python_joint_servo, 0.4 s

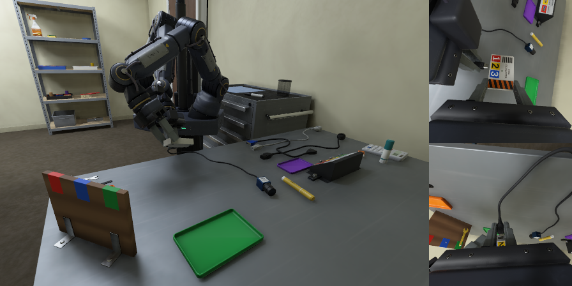R joints -66 62 -39 104 -53 -12 52, 504 133 90, 57 37 -73, -70 68 -21, 15. L joints -24 59 -4 67 -48 85 8, 567 144 132, 0 60 -80, 52 69 51, 55. Torso joints 498. Camera 1152 382 372, -92 -15 -37, -17 99 3
right.servo_j([-1.159, 1.078, -0.686, 1.807, -0.933, -0.212, 0.910])
right.gripper.move(0.015)
left.servo_j([-0.419, 1.030, -0.074, 1.163, -0.841, 1.478, 0.148])
left.gripper.move(0.055)
torso.move(0.498)

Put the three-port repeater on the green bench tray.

right.servo_j([-1.046, 1.004, -0.535, 1.766, -1.063, -0.084, 0.932])
right.gripper.move(0.000)
left.servo_j([-0.420, 1.030, -0.074, 1.163, -0.842, 1.479, 0.147])
left.gripper.move(0.045)
